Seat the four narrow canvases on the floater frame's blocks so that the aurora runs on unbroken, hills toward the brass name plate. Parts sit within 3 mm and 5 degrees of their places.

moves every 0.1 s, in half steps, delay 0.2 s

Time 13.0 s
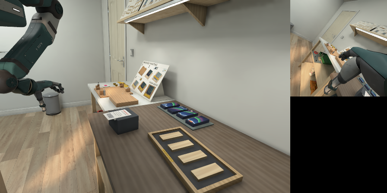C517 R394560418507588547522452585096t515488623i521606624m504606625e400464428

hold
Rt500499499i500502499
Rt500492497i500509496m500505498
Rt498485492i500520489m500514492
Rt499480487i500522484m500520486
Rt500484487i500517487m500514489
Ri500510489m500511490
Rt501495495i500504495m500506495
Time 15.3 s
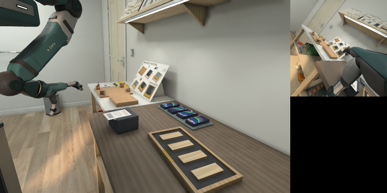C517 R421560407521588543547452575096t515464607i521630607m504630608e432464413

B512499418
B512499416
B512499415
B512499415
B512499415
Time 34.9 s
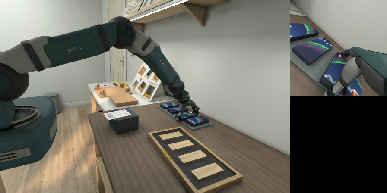C517 R563591447502600509586494550096t515479618i521616618m505616622e481489384

R484452476i500498501
R473446454497502501500t500504502
R462452434498504499500
R454462418498504499500t500505502i500498501
R451472411497504501500
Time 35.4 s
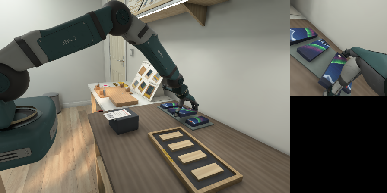C517 R557581438501600508587495549096t515480618i521615618m504612623e476475378

R449482408496506501500
R450490407497506501500
R448496406498506499500
R450502407496508499500
R452510407496508501500t498503501
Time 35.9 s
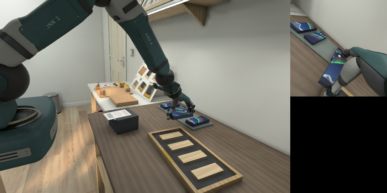C517 R543577414503600506590495544096t515481619i521615618m504612623e468458367

R454518412496508501500
R460526427497506501500
R471530445497506501500
R484530465
R493524483
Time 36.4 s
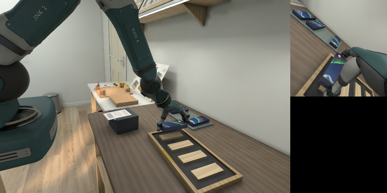C517 R532581395503600504592495538096t514481619i521615618m504612623e466454360

R499512496
R501504498500500500500
hold
hold
R502500501501500498500
R501500503
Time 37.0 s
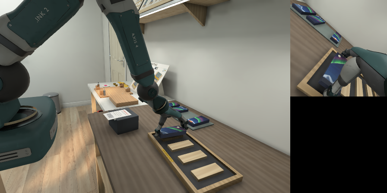C517 R531585393503600504592496538096t514481619i521615618m504612623e467455360

R501504504501498496500
R503508505501498496500
R501514504
R501516503
R500516500
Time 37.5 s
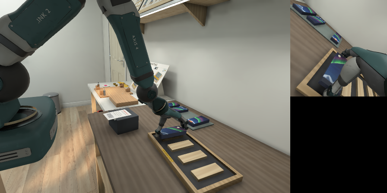C517 R531586394505600504592493539096t514481619i521615618m504612623e469456361

R498514499
R498512499
R498510499
Rt500505502i499498501m501496501
hold
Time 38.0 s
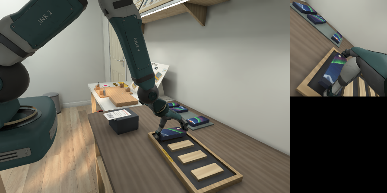C517 R531587394504600504592495539096t514480618i521614619m504612623e470457362

hold
R499504497
R499500497
R498492499
R498484499
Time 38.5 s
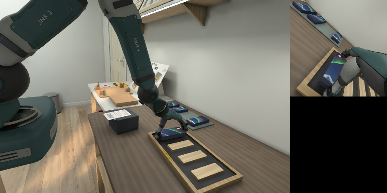C517 R531587394504600504592494539096t515480619i521615619m505612623e469457361

R500482500503500497500
R500484500
hold
R500498500500500500500
R500500500
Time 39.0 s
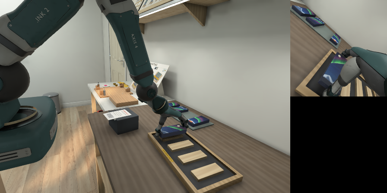C517 R531584394506600505592492538096t515480619i521615619m505612623e467455361

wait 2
R498500499499500502500
R498502499
R498506499497500501500
R498512499497498501500
R500516500
R500518500
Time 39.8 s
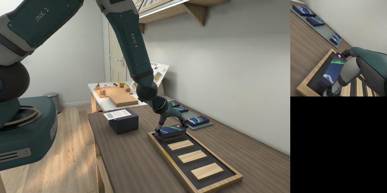C517 R531585393505600504592494539096t515480619i521615619m505612623e468455361

R500516500i501497501m499496501
R500512500
hold
hold
hold
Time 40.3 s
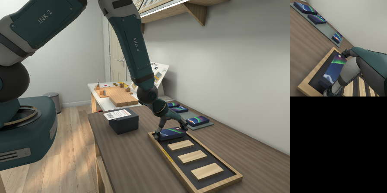C517 R531587393504600503592495539096t515479618i521614619m504612623e470457362

R498504499503502499500
R498500499
R501492498501500498500
R501484498
R500482500
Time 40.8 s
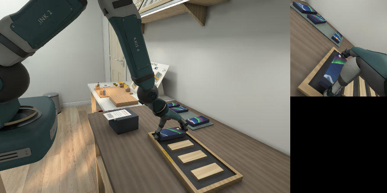C517 R531587394504600504592495538096t514480619i521614619m504612623e469457361

R500484500
R500490500
hold
hold
hold
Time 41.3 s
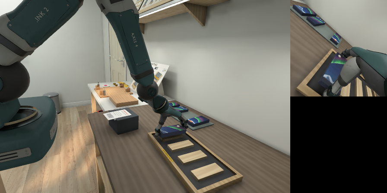C517 R531584393504600504592495539096t514480619i521614619m504612623e467455360

R500502500501500498500
R502502501
R502506501501500498500
R500512500
R500518500
R500518500
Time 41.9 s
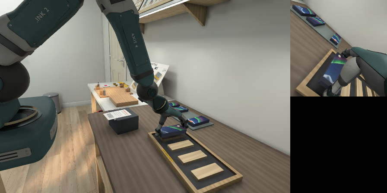C517 R531585394506600504592493539096t514480619i521614619m504612623e468456361

R500514500t501506502i499498501m501496500
R500510500
R500508500501500498500
R500506500
hold
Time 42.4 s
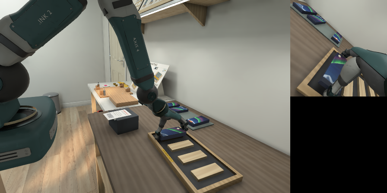C517 R531587394505600504592494539096t514480618i521614619m505612623e470457362

hold
R501502498
R501496498
R500488500
R500482500
R500482500
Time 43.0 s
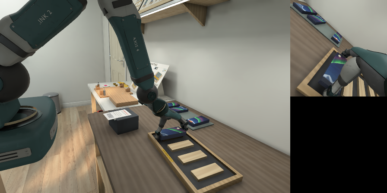C517 R531586394506600504592493539096t515481619i521615619m505612623e469456361

R500484500
hold
hold
hold
hold
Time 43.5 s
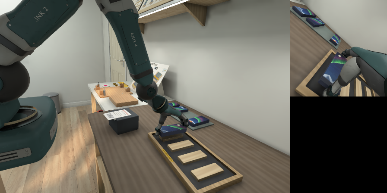C517 R531583394506600505592493539096t515481619i521615619m505612623e467454360

R499502497497498501500
R499508497t499505501i500496501m500496501
R500512500
R500516500
R500520500
R500516500
R500510500
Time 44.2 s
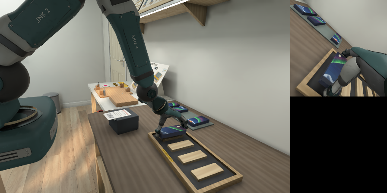C517 R531586393505600503592494540096t515482619i521615618m505613623e469457361

R500506500
R501504498
Rt498503501i500496502m500495501
hold
hold
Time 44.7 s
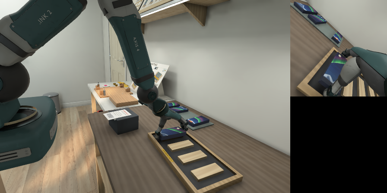C517 R531587393505600503592495539096t515482619i521615618m505613623e469457361

R498500499
R498496499
R500488500
R500480500
R500480500
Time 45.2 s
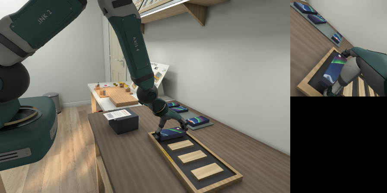C517 R531587393505600503592494539096t514481619i521614618m505613623e469456361

R500484500
hold
hold
hold
R501500503
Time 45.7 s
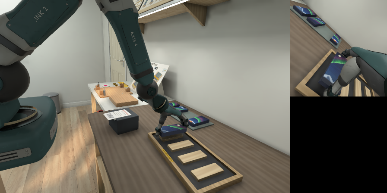C517 R531583393506600504592494539096t514481619i521614618m505613623e467454360

R503500503501502503500
R505506504501502504500
R506512502499502504500t500504501
R504518501499500504500
R500520500
R500518500
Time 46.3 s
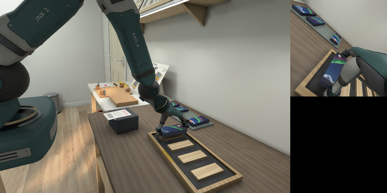C517 R532585394503600503592496538096t514482619i521614618m505613623e468456361

R500514500
R500512500
hold
R500502500
hold
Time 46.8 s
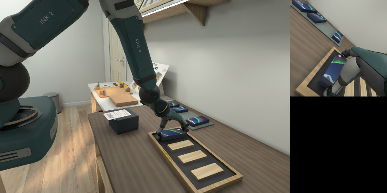C517 R532589394502600503592497539096t514482619i521615618m505613623e471458362

hold
R500502500
R500504500
R500504500
R500504500
hold
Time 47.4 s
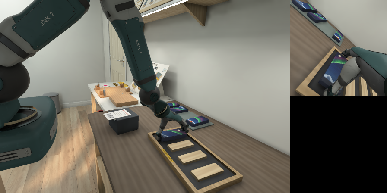C517 R532590394502600503592496539096t514482619i521615618m505613623e471459362

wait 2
Rt501501501i500498501m500498501
R502500501t501500500i500500501m500499500
Rt499498499i500502499m500502499
hold
Rm500501499
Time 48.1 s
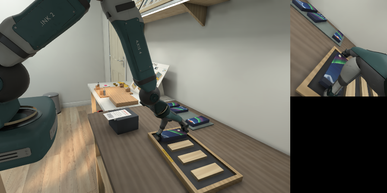C517 R532590394502600503592497539096t513480618i521616618m504614622e471459362

hold
Rt499500500
R499500497t499501500
hold
R498500499t500501500i500498501
R498498499t501500500i500497502
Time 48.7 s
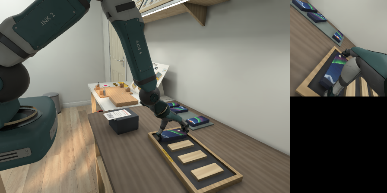C517 R532590394503600503592496539096t512480618i521617617m504615621e471459362

R500490500t500499500
R499478502
R501460511t499500500i500498501
R502448526502498501500i500498501
R505452556504496501500t502500500i500499500m500502498
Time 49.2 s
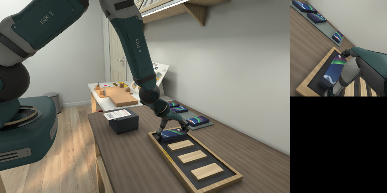C517 R532587394502600503592496539096t512479618i521615619m504615621e468456361

R509462585508494502500t503499500i500501499m500503498
R511472604508494502500t503498500i500502499m500502498
R512480609510494503500i500502499
R509486610510494503500
R509490612510494503500i500501499
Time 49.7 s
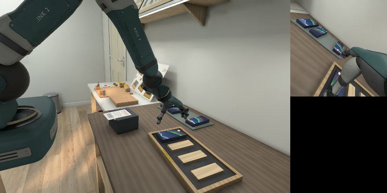C517 R534576413500600509590496543096t515478618i521615619m504617619e464455367

R511492612510496503500
R511496611510498503500i500501500
R509498610510498503500
R509500612509498505500
R509502612509498505500
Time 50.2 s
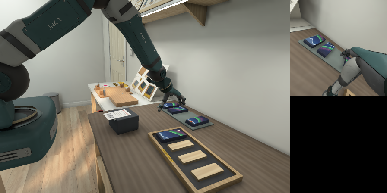C517 R538574442496599516589496546096t515478618i521616618m504617619e466464379

R511506611510500503500
R512510609510500503500
R509514604510500503500
R508518588508500502500
R507520569508502502500
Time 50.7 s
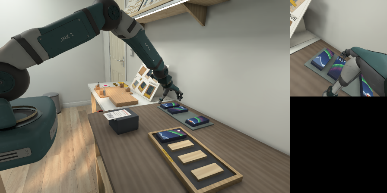C517 R541576472491597523588497547096t515478618i521616618m504617619e469481392

R504520545506502502500
R503518524
R501510509
hold
hold
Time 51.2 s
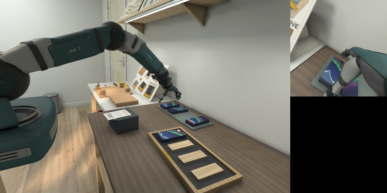C517 R542581485489596527589497546096t515478618i521616618m504617619e471492397

R501500498
hold
hold
R505500504t499497498i500502498m500502498
R511502506
R516514509
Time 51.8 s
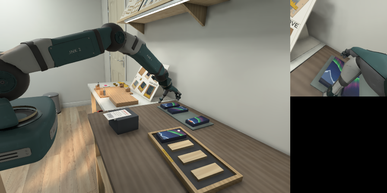C517 R543581486490596527589496546096t515477617i521617618m504618618e471492397

R518528510t501499499
R512536508i500501500
R505538504
R502530501
R501520498
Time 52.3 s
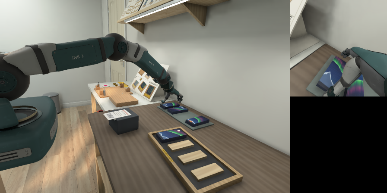C517 R546588488490596527589497546096t516475616i521619616m504619617e473501399

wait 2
R500500500
hold
Rt500502501i500494504m500496503
Rt500505503
Ri500493504m500496503
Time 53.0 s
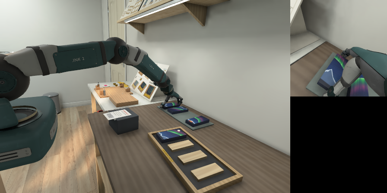C517 R546590488490596527589496546096t516475616i521618617m504618618e473503399

Ri500493504m500496503
Rt500498499i500498501m500495503
Rt500497498i500499500m500495503
Rm500495503
Rm500495503
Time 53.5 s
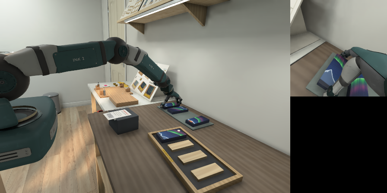C517 R546590488490596527589496546096t516476617i521613621m504611623e473503399

Rm500494502
Rm500493501
Rm499492501
Rt499503501i500498501m499497501
Rt499506503i500496502m499497501
hold
Rt500505502i500496501m500494501
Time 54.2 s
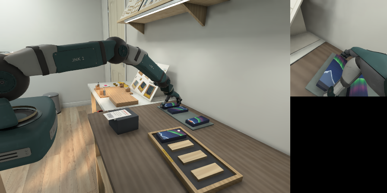C517 R546590488491596527589496546096t515477617i521611621m504609624e473503399

Rm500495501
hold
Rt499502501i500496502
hold
R497502501
R497492501
R499480497m500494501
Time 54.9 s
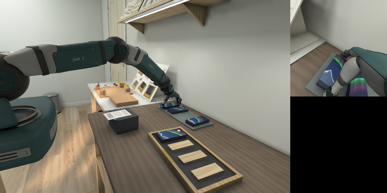C517 R546590487491596527589496546096t516478618i521611621m505609624e473503399

R498462480498500499500
R496450459496498499500
R496450432493498496500
R495456408491498495500
R493466395489498494500
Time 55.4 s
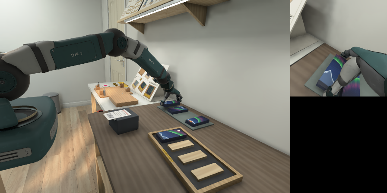C517 R545582482491596526589496546096t516478618i521610622m504609624e472489395

R493472389489498494500
R493480389489498494500
R494484387487498494500
R494488385487498494500
R494490385489500496500
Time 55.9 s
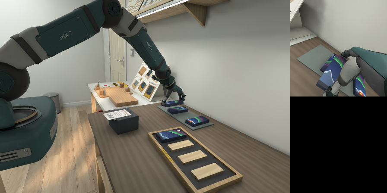C517 R543574453497598517588494548096t516478618i521610622m504609624e469468381

R494492385489502496500
R494494385487500496500
R495498383487502496500
R495502383489502496500
R497504384489504496500
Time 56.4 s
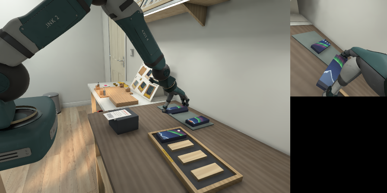C517 R541572423502600507587495548096t516478618i521610622m504609624e465457368

R497506384489504496500
R497512384486504498500
R496516387488506498500
R497522403490506499500
R499526422492504499500
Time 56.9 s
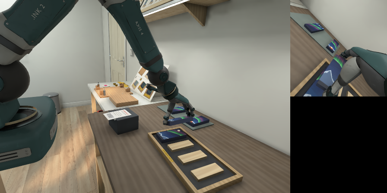C517 R539574393505600497589497545096t516478618i521610622m504609624e464451357

R501526450494502500500
R500522473
R500512487
hold
R501500498500500500500
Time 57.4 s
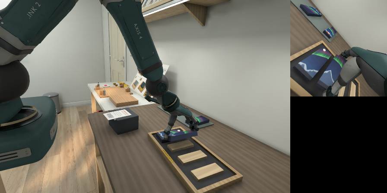C517 R538580379506599491590498543096t516478618i521610622m504609624e467453354

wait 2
R502500501
R503502499501500498500
R503508499
R502514501
R502520501
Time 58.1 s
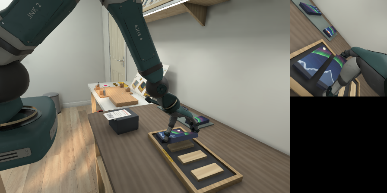C517 R539580379507599491590498543096t516478618i521610622m504609624e468453354

R502524501
R501524498i499496501m500493501
R501522496501500498500
R502520494499500497500
R502516494
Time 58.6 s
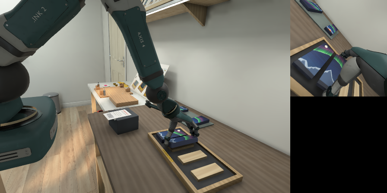C517 R539586379507599491590497543096t516478618i521610621m505609624e472457355

R501512496
R501508496
hold
hold
R498502499501500498500
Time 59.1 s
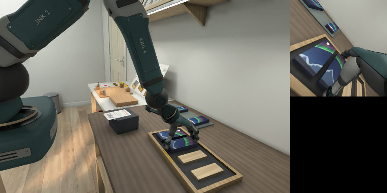C517 R540589378508599491590497543096t515477617i520611621m505608624e473458355

hold
hold
Rt501502501i500496502m500496501
Rt500501500i500499500m500499500
Rt500499499i500501499m500501499
R501500498t504496498i500503498m500503498
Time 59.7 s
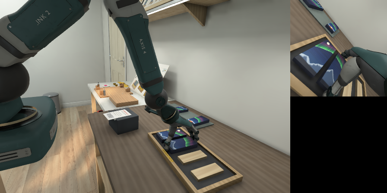C517 R539589378508599491590496543096t515477617i520612621m505609624e473459355

R501500498t501496498
Rt498497498
Rt499497498
R499500497
R497496497t499496498
R496488499
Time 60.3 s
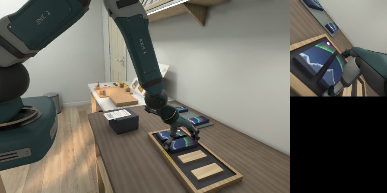C517 R539589378509599491590496543096t515476616i520614619m505612623e473459355

R499478502t498494497
R508462515499498502500t498494497
R519454533501496503500t502502501i500501499m500505497
R535458561503496503500t503504502i501501499
R549470585505494504500t503504502
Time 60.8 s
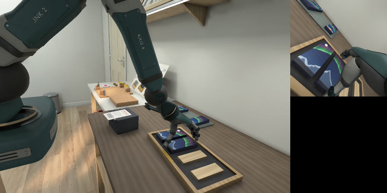C517 R540583379508599491590496543096t514472614i520614619m505612622e469455355

R555480597505494504500t501502501i501501500
R557488600505496504500t499501501
R557492600507496504500t498501501
R554496601507498504500
R554502601507498504500
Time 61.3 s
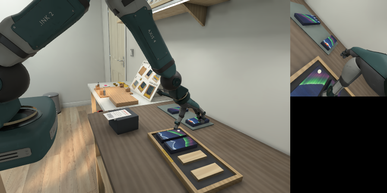C517 R554577402504600496588498547096t516477617i521616618m505617620e474462364

R553506597506498502500
R547510584506498502500
R539514569504500501500
R523516545504500501500
R513516525
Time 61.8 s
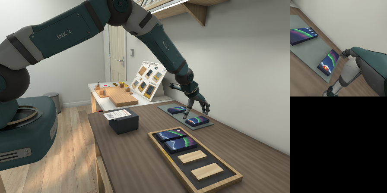C517 R568578426500600500587500549096t515477618i521616618m505617620e481477374

R505510510
hold
hold
hold
R503500503t500498499i500503498m500502498
